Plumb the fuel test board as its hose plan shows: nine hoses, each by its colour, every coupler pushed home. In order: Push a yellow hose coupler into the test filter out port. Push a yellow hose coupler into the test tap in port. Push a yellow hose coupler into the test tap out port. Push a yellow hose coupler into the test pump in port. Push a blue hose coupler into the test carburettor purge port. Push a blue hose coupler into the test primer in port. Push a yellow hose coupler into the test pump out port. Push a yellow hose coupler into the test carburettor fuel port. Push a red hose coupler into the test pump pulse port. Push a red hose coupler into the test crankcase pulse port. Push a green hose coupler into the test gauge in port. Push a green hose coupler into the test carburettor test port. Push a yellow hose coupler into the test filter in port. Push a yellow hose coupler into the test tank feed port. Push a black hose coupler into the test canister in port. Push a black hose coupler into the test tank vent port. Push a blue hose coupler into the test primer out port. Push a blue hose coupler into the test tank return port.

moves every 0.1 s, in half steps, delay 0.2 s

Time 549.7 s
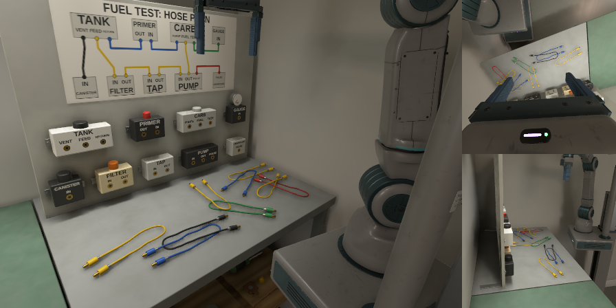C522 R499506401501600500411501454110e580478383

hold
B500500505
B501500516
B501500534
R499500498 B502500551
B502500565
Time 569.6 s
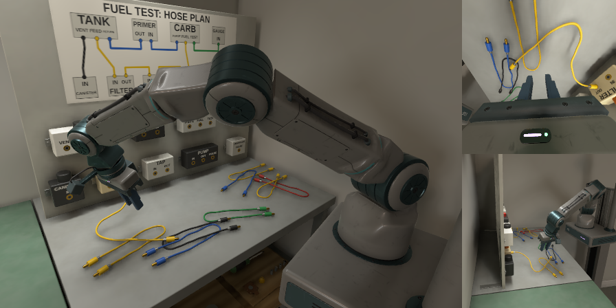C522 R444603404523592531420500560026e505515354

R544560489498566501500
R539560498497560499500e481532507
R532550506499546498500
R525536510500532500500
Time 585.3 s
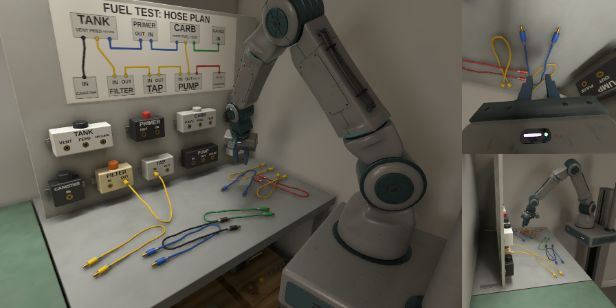C522 R518603484510593535404499528026e531486402

R611536556500536500500
R609542557502532499500
R606544559504530498500
R602544556504528498500
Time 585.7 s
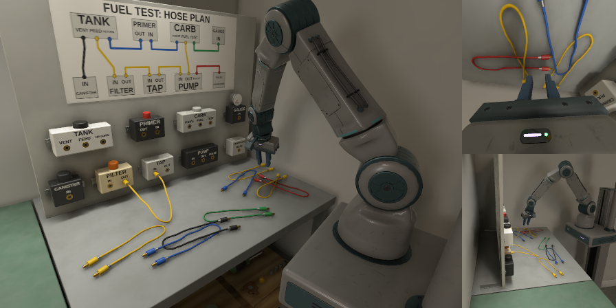C522 R541609495518594530415500552026e534489415

R592542550504524498500
R574538536501516497500
R549530522502508499500
R524516508
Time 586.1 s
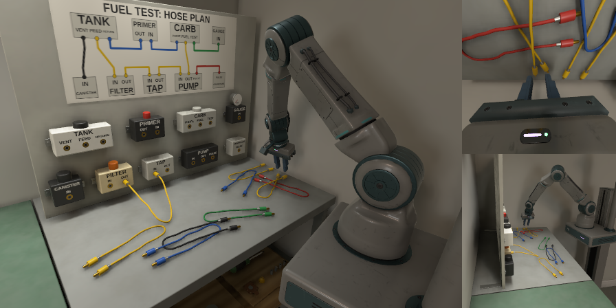C522 R560618505524593528426499567026e536497429

hold
hold
R497500499
hold
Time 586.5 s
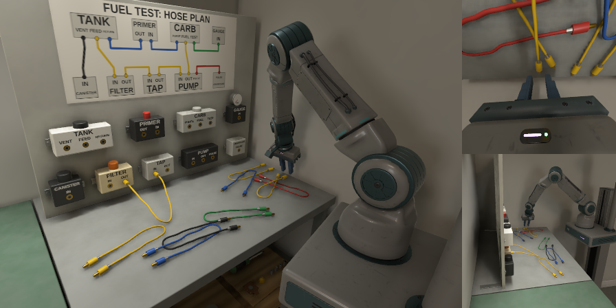C522 R565621507525593528427499568026e538500434

R500500500
R503500501500500500495
R504504503
R503506505499502498500
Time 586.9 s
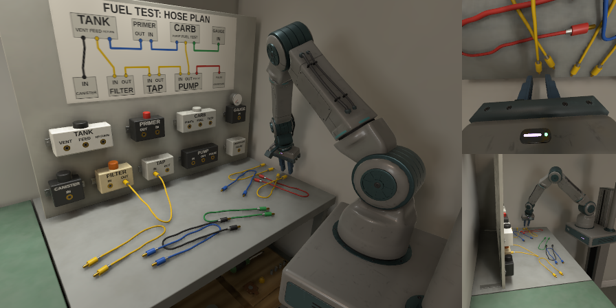C522 R565621507525593528427499568026e538500434

R503508505
R501508506
R503508505
R503508505
